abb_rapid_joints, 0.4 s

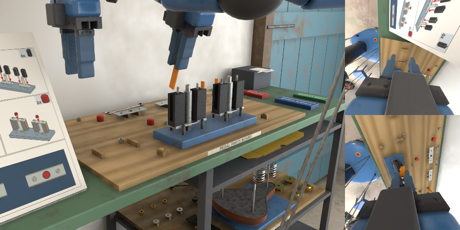R joints -53 11 96 -15 -96 -39, 402 119 200, 31 0 -95, 95 -1 31, 14. L joints 17 5 106 0 -111 72, 443 328 201, 1 0 -100, 100 0 1, 38. Torso joints 817. Base. Camera -136 627 311, 70 -64 -30, -67 -74 1
T_ROB_R: MoveAbsJ [-53.0,11.2,96.2,-14.6,-96.3,-39.2], vmax, fine, tool0;
T_ROB_R: g_MoveTo 14.4;
T_ROB_L: MoveAbsJ [17.4,5.1,106.2,0.3,-111.1,72.5], vmax, fine, tool0;
T_ROB_L: g_MoveTo 38.0;
Set_torso [817.2];
Set_base [0.0,0.0,0.0];

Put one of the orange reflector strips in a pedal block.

T_ROB_R: MoveAbsJ [-53.5,11.0,94.6,-14.5,-94.7,-38.2], vmax, fine, tool0;
T_ROB_R: g_MoveTo 11.0;
Set_base [0.1,0.1,0.0];
